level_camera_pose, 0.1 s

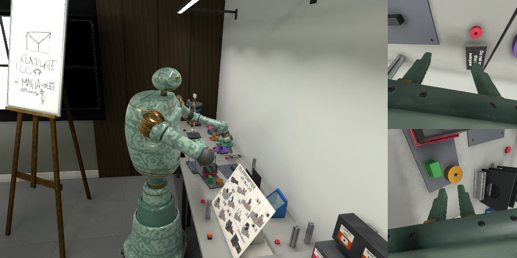R 149 787 1396, 47 86 17, 81 -50 30, 20. L 327 818 1772, 37 93 -8, 0 8 100, 74. Base. Camera 919, 1 35 94, 100 -4 0
R537697599547586517581450530020 L582704693537593492500508600074 B500500500

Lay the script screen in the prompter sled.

L588709700532595501484505599074
